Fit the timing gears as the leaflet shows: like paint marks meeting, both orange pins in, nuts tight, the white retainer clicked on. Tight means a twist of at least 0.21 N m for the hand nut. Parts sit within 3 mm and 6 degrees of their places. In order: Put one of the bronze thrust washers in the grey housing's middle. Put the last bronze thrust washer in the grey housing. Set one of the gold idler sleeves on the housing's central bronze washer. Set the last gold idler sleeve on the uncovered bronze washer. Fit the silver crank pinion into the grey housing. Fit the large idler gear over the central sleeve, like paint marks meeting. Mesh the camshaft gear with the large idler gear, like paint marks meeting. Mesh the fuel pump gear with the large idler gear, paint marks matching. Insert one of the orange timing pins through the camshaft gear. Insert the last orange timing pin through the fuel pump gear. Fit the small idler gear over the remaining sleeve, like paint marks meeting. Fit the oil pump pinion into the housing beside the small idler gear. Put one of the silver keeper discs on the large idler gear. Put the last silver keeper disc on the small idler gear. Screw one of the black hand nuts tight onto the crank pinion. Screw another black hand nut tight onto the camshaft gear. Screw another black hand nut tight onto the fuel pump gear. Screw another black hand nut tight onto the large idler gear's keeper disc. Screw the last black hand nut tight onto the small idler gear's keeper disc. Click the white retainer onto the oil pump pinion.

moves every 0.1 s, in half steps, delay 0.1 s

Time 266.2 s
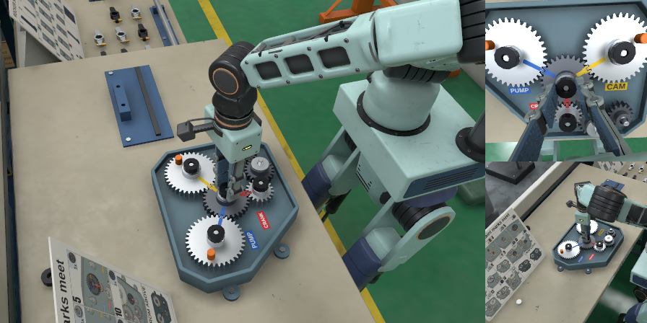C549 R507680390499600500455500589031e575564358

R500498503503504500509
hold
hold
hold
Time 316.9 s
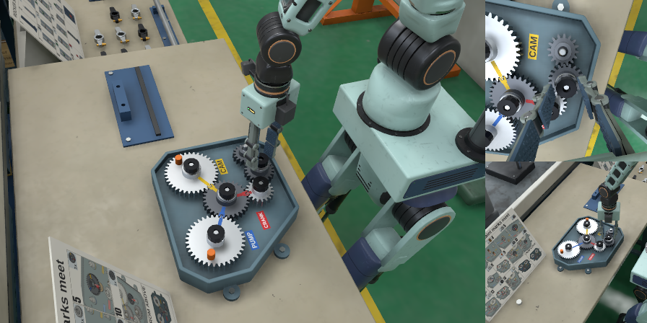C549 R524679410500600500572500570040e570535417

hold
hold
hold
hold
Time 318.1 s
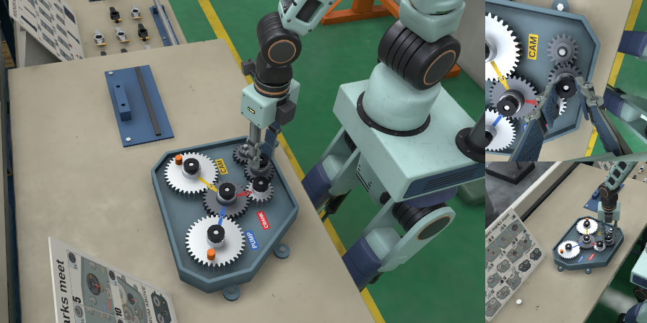C549 R524679410500600500572500570033e570535417

hold
hold
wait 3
R500500500500500500478
hold
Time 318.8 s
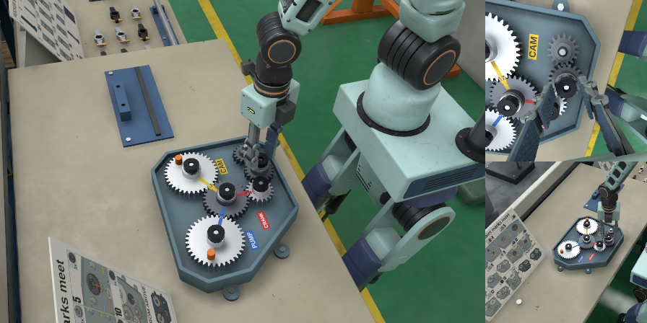C549 R524679410500600500572500570040e570535417

hold
hold
hold
hold
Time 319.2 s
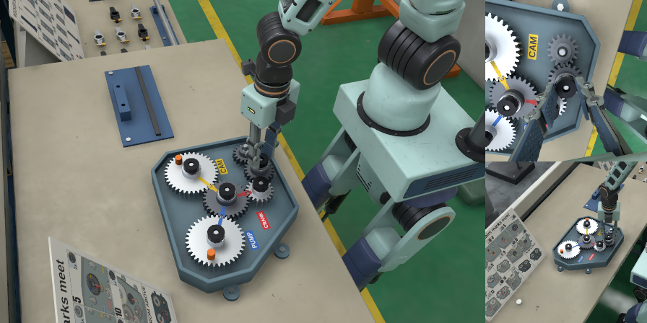C549 R524679410500600500572500570032e570535417

hold
hold
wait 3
R499500498501500502515
R499500498501500502509
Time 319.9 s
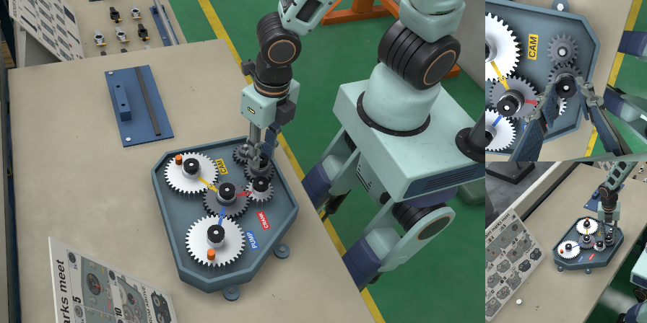C549 R524679410500600500572500570032e570535417

hold
R501500502
hold
hold
hold
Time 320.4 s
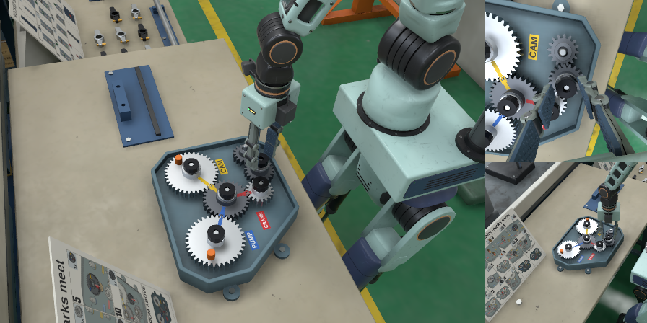C549 R524679410499600500572500570040e570535417

hold
R500500500500500500478
hold
hold
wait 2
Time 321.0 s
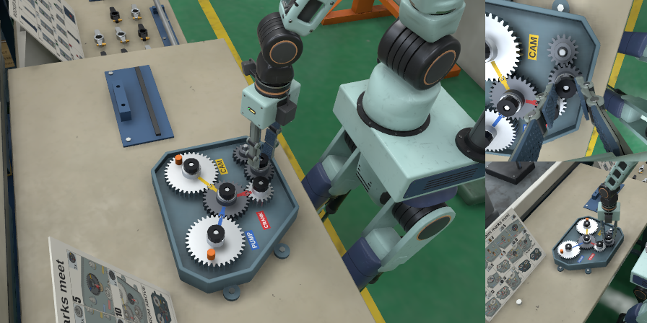C549 R524679410499600500572500570032e570535417

hold
hold
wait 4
R499500498500500500515
R499500498500500500509
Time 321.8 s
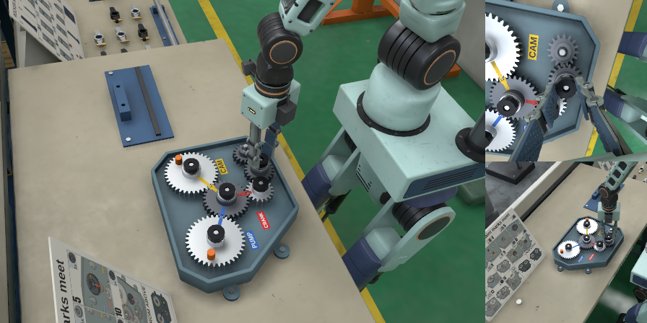C549 R524679410499600500572500570031e570535417

hold
hold
hold
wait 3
R501500502500500500478
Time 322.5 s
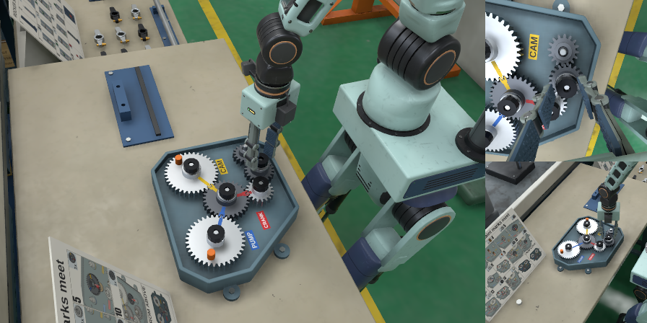C549 R523679410499600500572500570040e570535416

hold
R500500500
hold
hold
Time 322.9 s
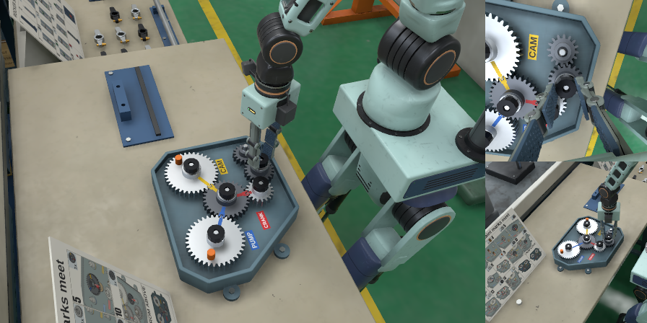C549 R524679410499600501572500570032e570535417

hold
hold
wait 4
R499500498500500500515
R499500498500500500509
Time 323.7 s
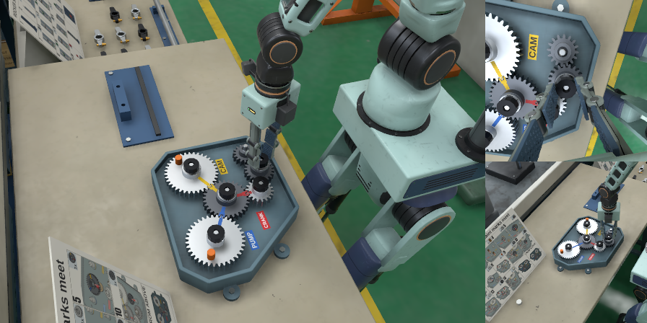C549 R524679410499600501572500570031e570535417

hold
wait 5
R501500502500500500478
hold
R500500500
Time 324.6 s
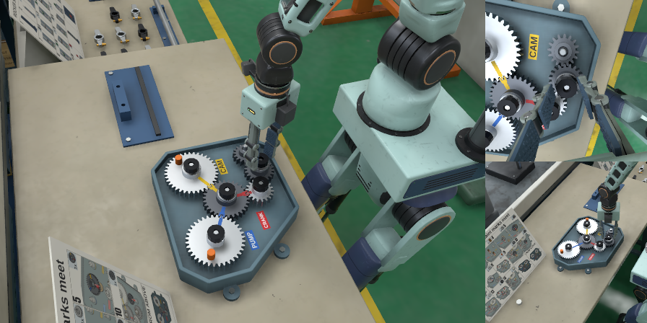C549 R524679410499600501572500570040e570535416

hold
hold
hold
hold
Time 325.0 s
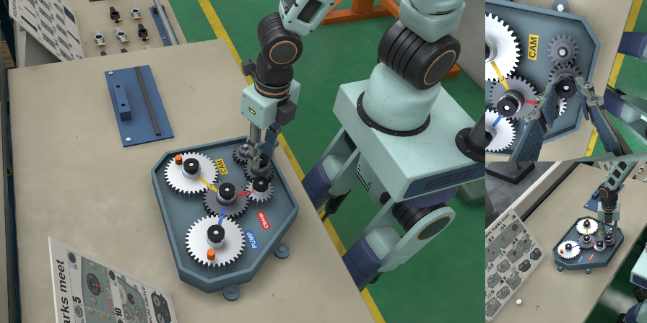C549 R524679410499600501572500570031e570535417

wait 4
R500500500498500501514
R500500500498500501509
hold
hold
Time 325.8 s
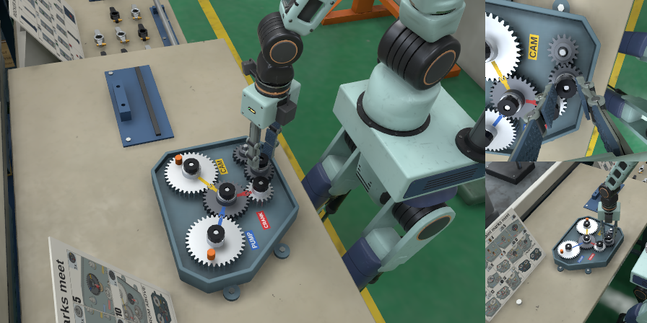C549 R524679410499600500572501570038e570534417

hold
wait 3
R500500500502500499478
hold
hold
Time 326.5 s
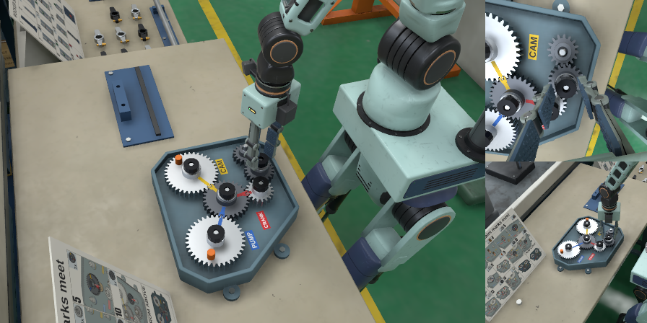C549 R524679410499600500572500570040e570535417

hold
hold
hold
hold
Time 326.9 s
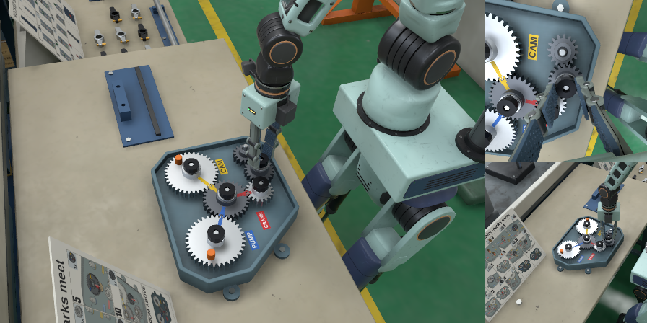C549 R524679410499600501572500570031e570535416

hold
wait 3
R499500498498500501515
R499500498498500501509
hold
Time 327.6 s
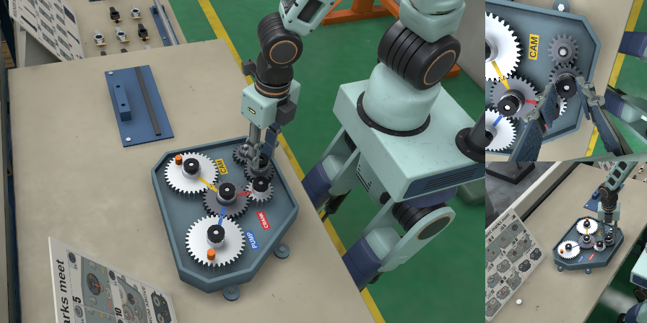C549 R523679410499600500572501570038e570535417

hold
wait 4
R501500502500500500478
hold
R500500500
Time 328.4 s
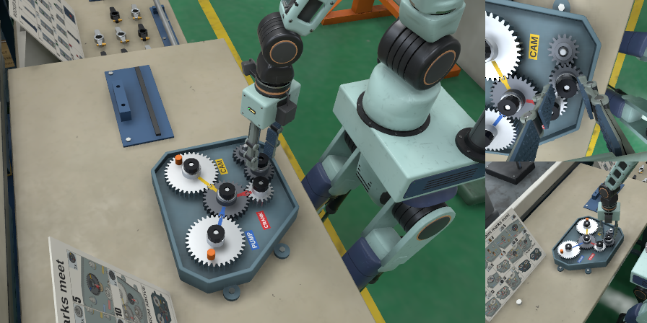C549 R524679410499600500572501570039e570534417

hold
hold
hold
hold
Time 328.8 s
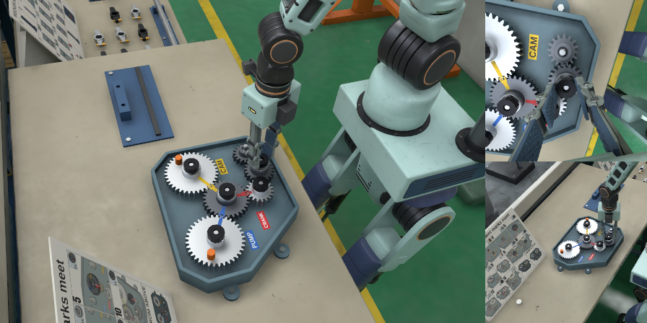C549 R524679410499600500572501570031e570534417

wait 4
R499500498500500500515
R499500498500500500509
hold
hold
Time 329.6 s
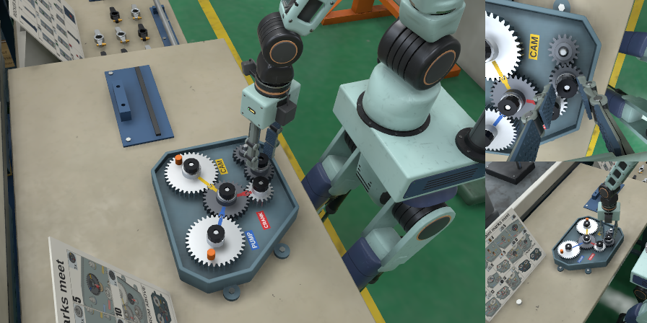C549 R523679410499600500572501570041e570535417

hold
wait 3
R500500500500500500478
hold
hold
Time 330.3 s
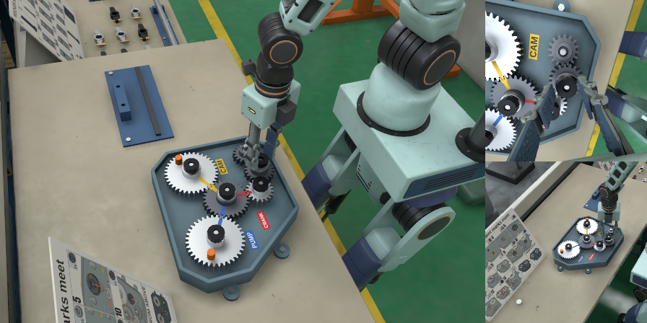C549 R524679410499600500572501570036e570535417

hold
hold
hold
hold
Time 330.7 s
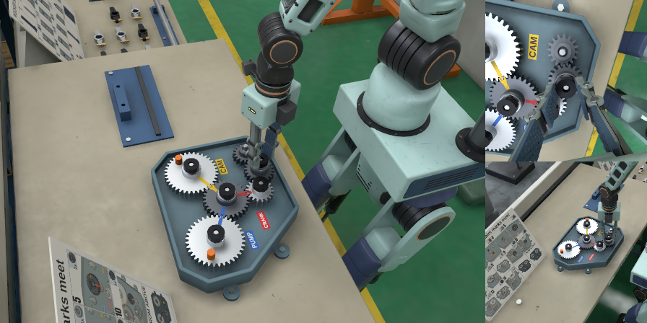C549 R524679410499600500572501570031e570535417

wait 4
R499500498500500500514
R499500498500500500509
hold
hold
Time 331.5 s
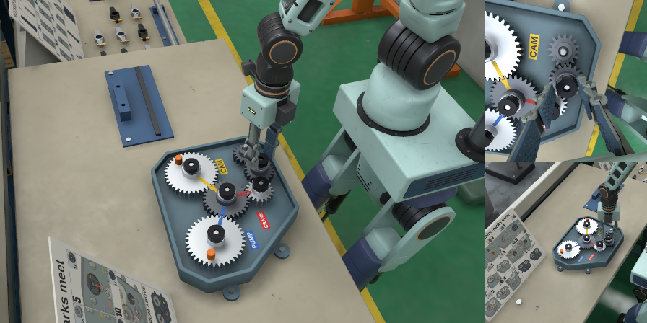C549 R523679410499600500572501570041e570535417

hold
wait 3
R501500502500500500478
hold
R500500500
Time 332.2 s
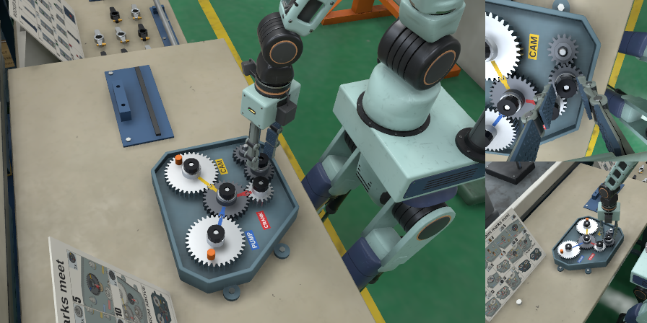C549 R524679410499600500572501570034e570535417

hold
hold
hold
hold
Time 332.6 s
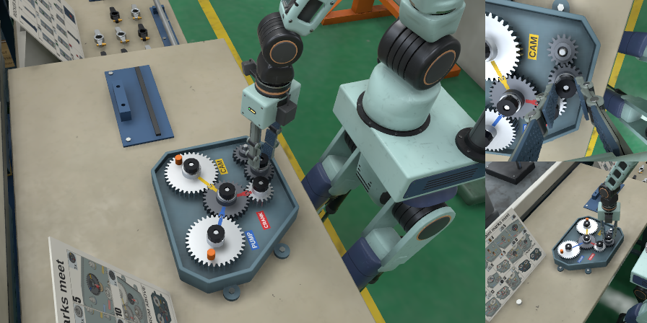C549 R524679410499600500572500570031e570535417

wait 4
R499500498500500500515
R499500498500500500509
R500500500
hold
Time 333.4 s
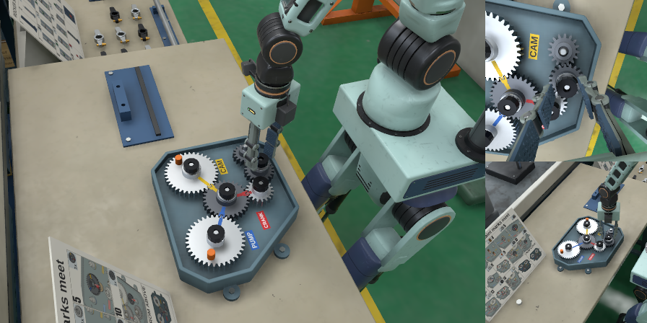C549 R523679410499600500572500570040e570535417

hold
hold
hold
hold
R500500500500500500478
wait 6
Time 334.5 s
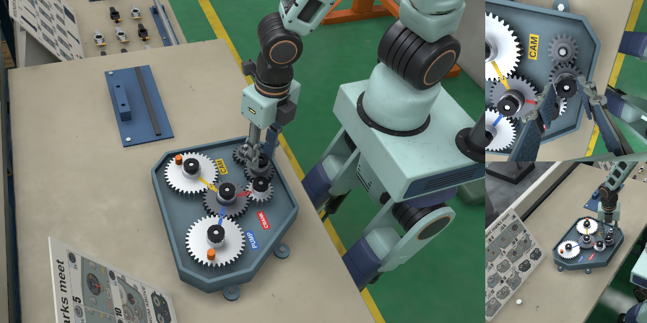C549 R524679410499600500572500570033e570535417

hold
hold
hold
hold
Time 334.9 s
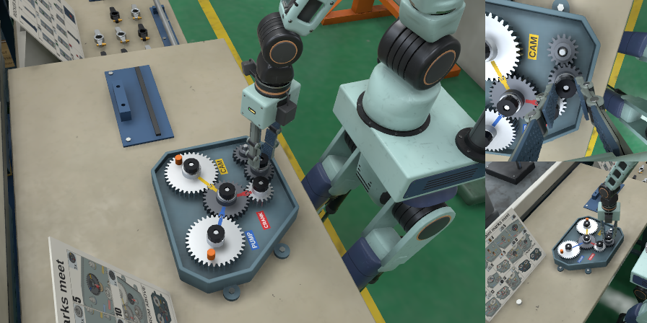C549 R524679410499600500572500570031e570535417

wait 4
R499500498500500500515
R499500498500500500509
hold
hold
R501500502
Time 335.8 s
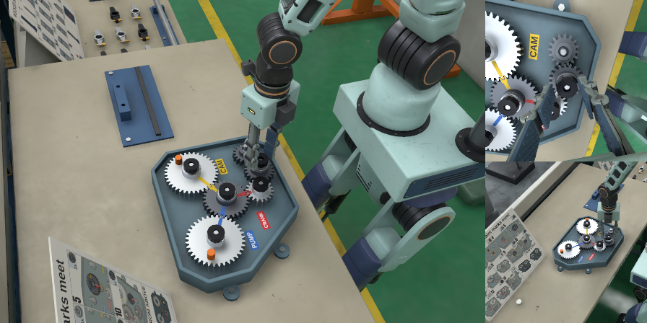C549 R523679410499600500572500570040e570535417

hold
hold
hold
R500500500500500500478
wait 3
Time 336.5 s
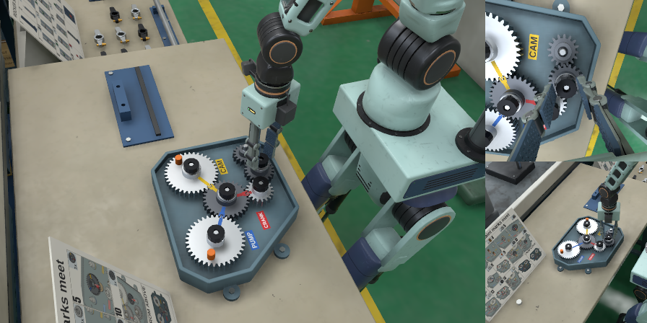C549 R524679410499600500572500570033e570535417

hold
hold
hold
hold
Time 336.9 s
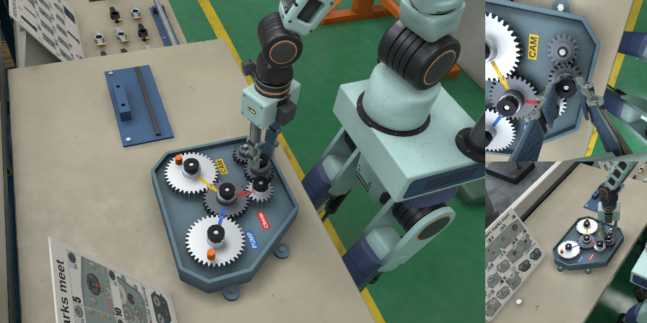C549 R524679410499600500572500570031e570535417

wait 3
R499500498500502500514
R499500498500502500509
hold
hold
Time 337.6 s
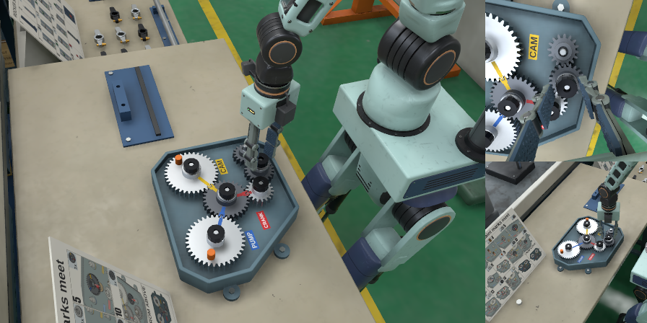C549 R523679410499600500572500569040e570535416

hold
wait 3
R501500502500498500478
hold
R500500500
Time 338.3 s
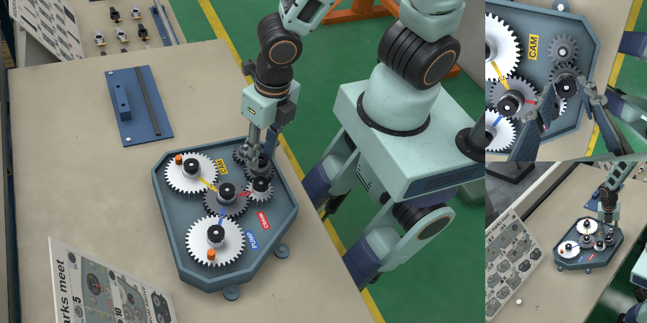C549 R524679410499600500572500570034e570535417

hold
hold
hold
hold
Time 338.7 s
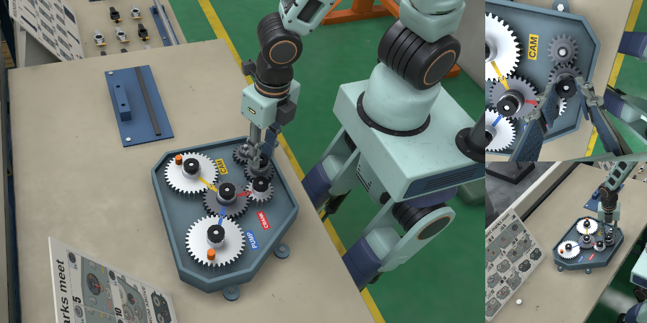C549 R524679410499600500571500570031e570535417

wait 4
R499500498500502500514
R499500498500502500509
hold
hold
hold
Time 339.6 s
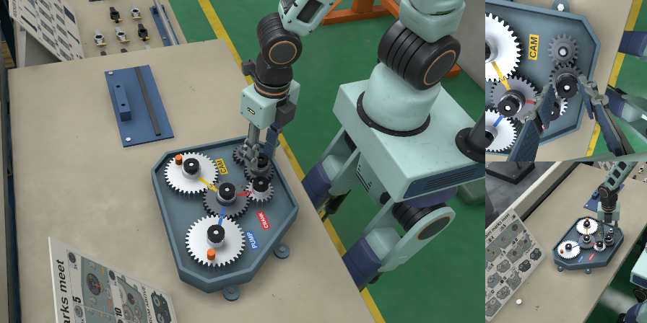C549 R523679410499600500572500569040e570535416

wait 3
R501500502500500500478
hold
R500500500
hold
hold
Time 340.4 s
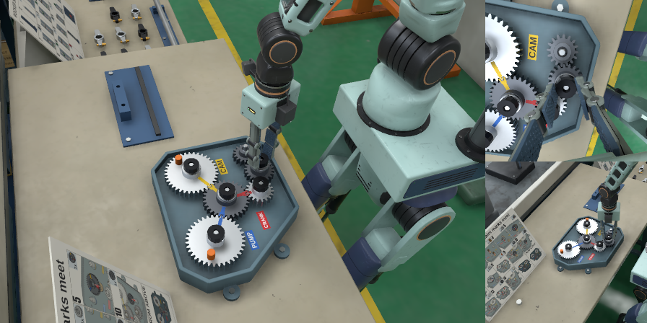C549 R524679410499600500572500569032e570535417

hold
hold
hold
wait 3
R499500498500500500515
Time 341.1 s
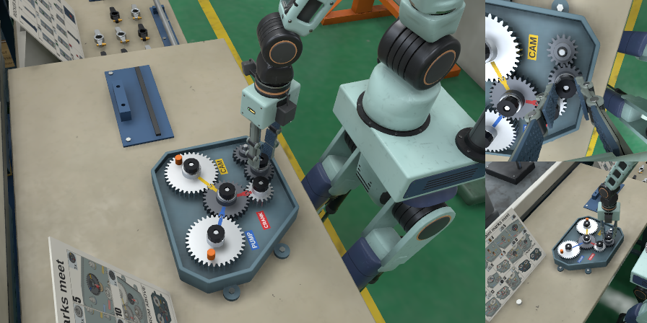C549 R524679410499600500572500569031e570535417

R499500498500500500509
hold
hold
hold
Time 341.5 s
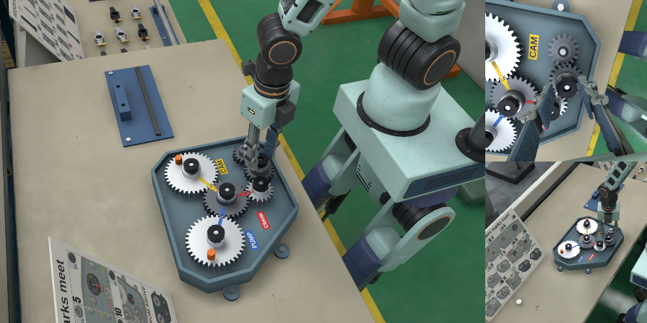C549 R523679410499600500572500569040e570535416

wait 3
R501500502500500500478
hold
R500500500
hold
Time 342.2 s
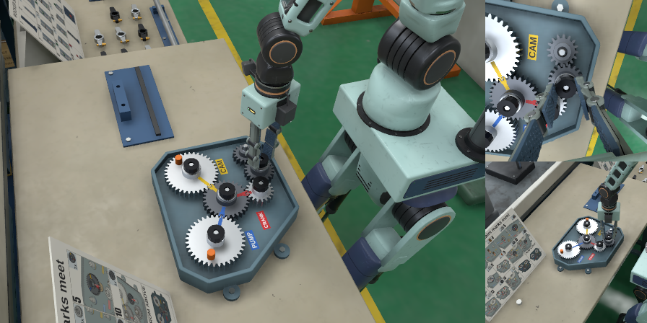C549 R524679410499600500572500569032e570535417

hold
hold
hold
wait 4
R500500500500500500514
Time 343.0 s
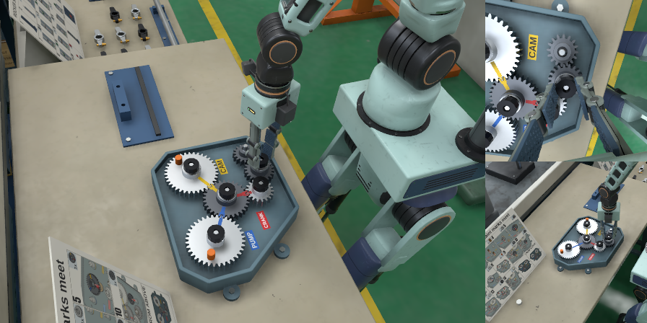C549 R524679410499600500572500569031e570535417

R500500500500500500509
hold
R500500500
hold
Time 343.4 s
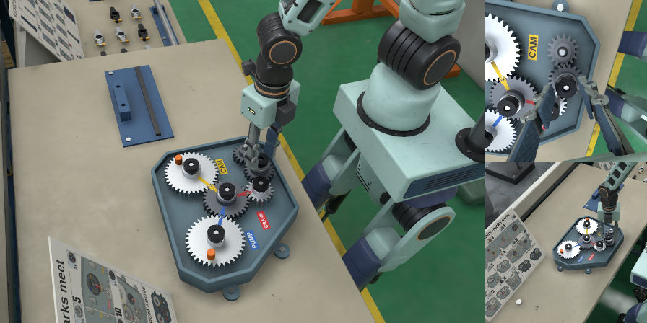C549 R524679410499600500572500569040e570535417

hold
hold
hold
R500500500500500500478
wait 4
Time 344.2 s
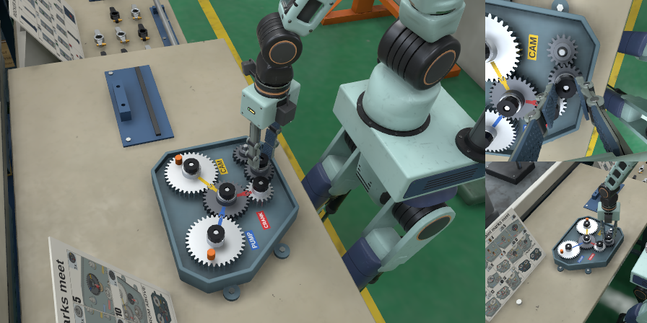C549 R524679410500600500572500569032e570535417

hold
hold
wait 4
R500500500500500500514
R500500500500500500509
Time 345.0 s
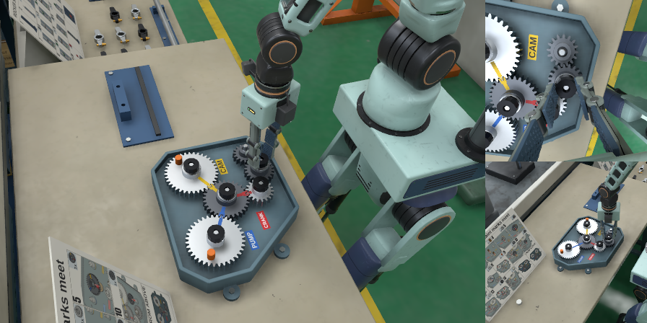C549 R524679410500600500572500569031e570535417

hold
hold
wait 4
R500500500500500500478
hold
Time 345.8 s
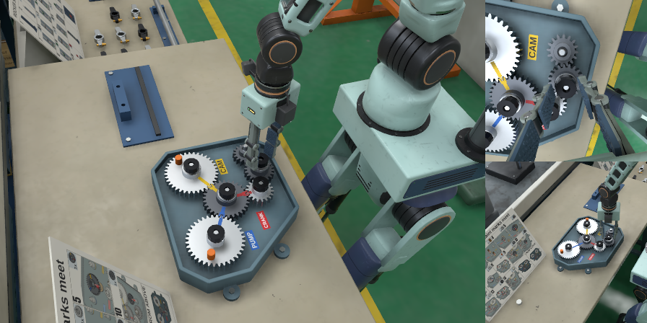C549 R524679410500600500572500569040e570535417

hold
hold
hold
hold
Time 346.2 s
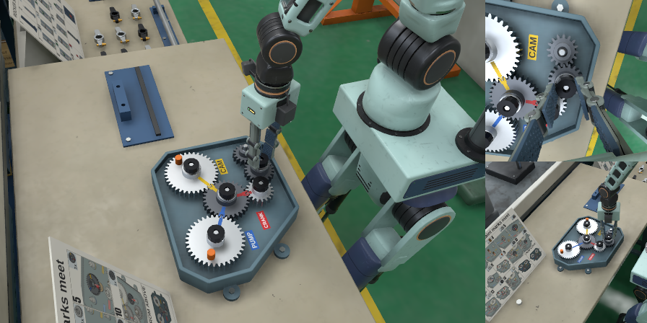C549 R524679410500600500572500569031e570535417

hold
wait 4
R499500498500500500515
R499500498500500500509
R500500500
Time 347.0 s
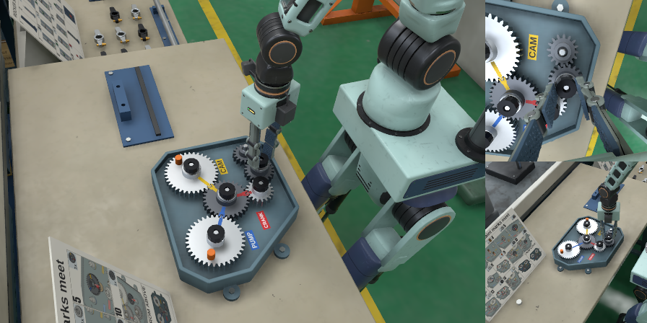C549 R523679410500600500572500569036e570535416

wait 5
R500500500500500500478
hold
hold
hold
hold
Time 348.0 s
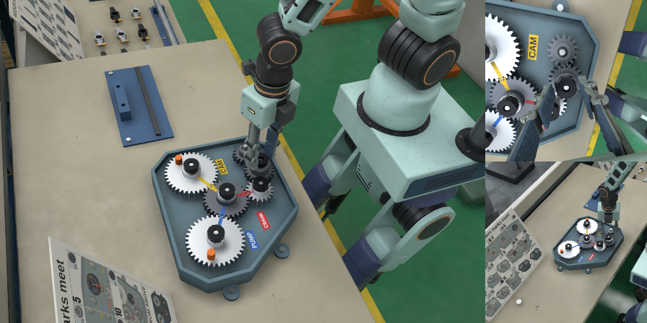C549 R524679410500600500572500569040e570535417

hold
hold
hold
hold
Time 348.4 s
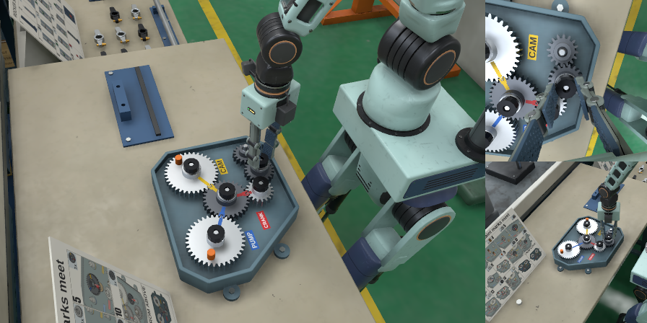C549 R524679410500600501572500569031e570535417

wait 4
R500500500498500501515
R500500500498500501509
hold
hold
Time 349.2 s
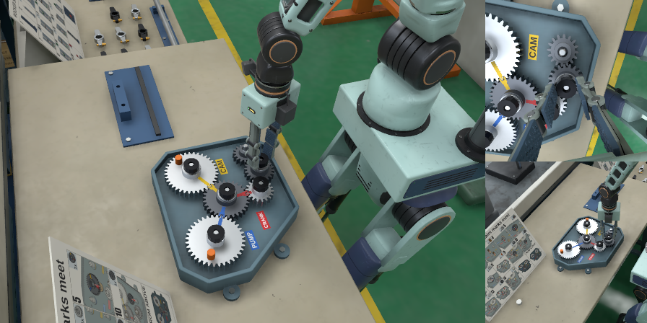C549 R524679410499600500572501569038e570535417

hold
R500500500
hold
hold
R500500500500500500478
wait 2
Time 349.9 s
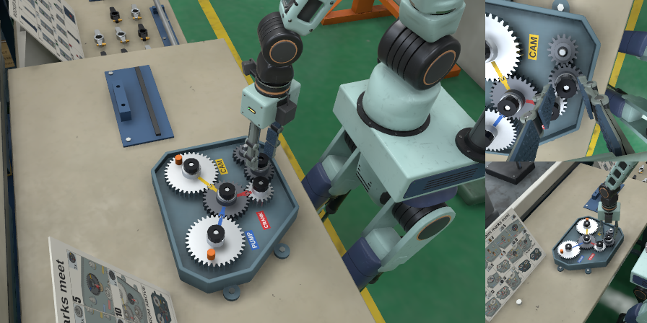C549 R524679410499600500572501569039e570535417

hold
hold
hold
hold
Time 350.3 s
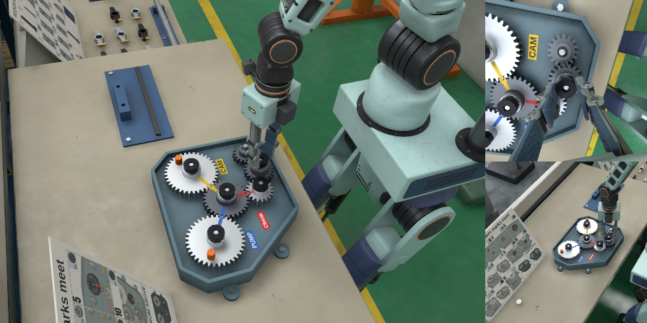C549 R524679410499600500572501569031e570535417

hold
hold
hold
hold
R499500498500500500515
R499500498500500500509
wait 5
